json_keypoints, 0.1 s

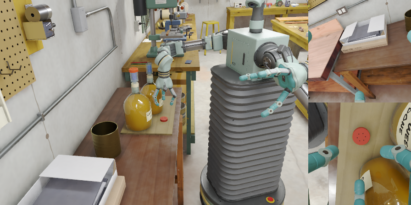R 495 -70 125, 3 -2 -100, 76 -65 4, 69, tips 0 -43 146, 37 21 146, -37 21 146. L 344 516 416, 97 -6 -25, -5 -100 7, 142, tips 0 82 147, 71 -41 147, -71 -41 147. Base. Camera 788 1138 740, -17 -88 -45, -97 22 -6
{"right": {"points": [491.4, -67.6, 244.6, 461.3, -41.1, 123.0, 529.0, -99.4, 126.4], "thumb": [0.0, -42.9, 146.4], "index": [36.7, 21.3, 146.3], "middle": [-37.2, 21.2, 146.5]}, "left": {"points": [228.0, 523.0, 445.9, 340.4, 434.9, 422.2, 347.8, 596.4, 410.6], "thumb": [0.0, 82.0, 146.6], "index": [71.1, -41.0, 146.5], "middle": [-71.1, -41.0, 146.5]}, "base": [0.0, 0.0, 0.000]}

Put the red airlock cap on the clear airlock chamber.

{"right": {"points": [494.3, -57.9, 189.3, 464.4, -31.0, 67.7, 532.3, -89.6, 71.1], "thumb": [0.0, -43.4, 146.2], "index": [36.9, 21.3, 146.2], "middle": [-37.3, 21.2, 146.4]}, "left": {"points": [228.0, 523.0, 445.7, 340.4, 434.8, 421.9, 347.8, 596.4, 410.4]}}
